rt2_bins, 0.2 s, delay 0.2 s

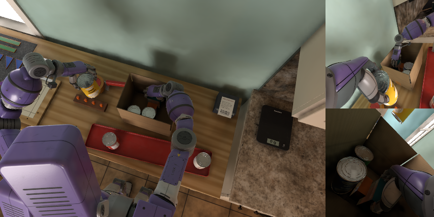R 564 -4 102, 11 0 -99, -2 100 0, 69, tips 16 8 124, 21 92 125, 4 92 125, -13 85 122. L 437 260 370, -8 -13 -99, -85 53 0, 65, tips 15 -7 124, 21 -86 125, 4 -88 126, -12 -82 121. Base. Camera 132 -187 1219, 33 10 -94, 31 -95 1

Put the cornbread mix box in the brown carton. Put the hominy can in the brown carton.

0 128 128 128 128 128 128 42 128 123 128 128 131 128 128 131 128 128 133 128 128 128 128 128 128 128 123 128 128 128 128 128 128 128 128 128 128 128 128 128 128 128
